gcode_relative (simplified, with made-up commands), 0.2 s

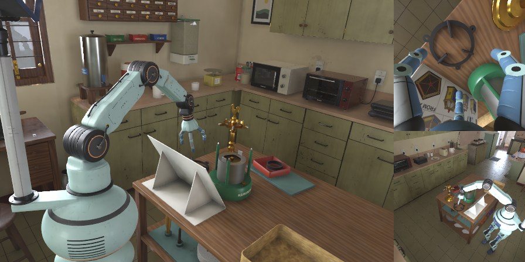R 426 -486 165, 1 -22 -97, -67 -72 16, 130, tips 0 -74 147, 63 36 147, -63 37 147. Base. Camera -1018 -162 846, 90 -21 -38, -21 -98 5

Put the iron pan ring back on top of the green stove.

G91 G1 X24.7 Y16.9 Z-29.4 A3.9 B4.5 C4.5 S130.7
